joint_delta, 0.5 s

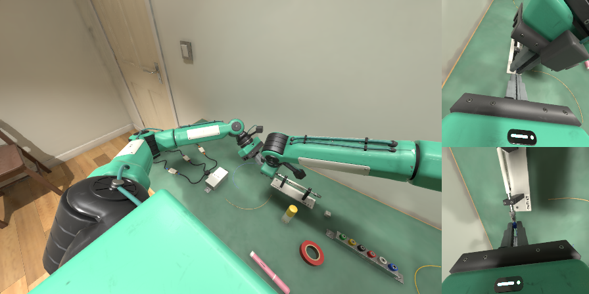R joints 102 -2 -111 94 77 -71 11, 552 132 65, 39 0 -92, -92 -1 -39, 8. L joints 49 54 -55 103 114 -62 119, 555 168 66, -2 -82 -57, -100 3 0, 1. Torso joints 557. Base. Camera 119 55 554, 57 47 -68, 63 -77 0

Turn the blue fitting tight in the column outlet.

R534423393594221416773497 L501499500500499500502504 B500500500
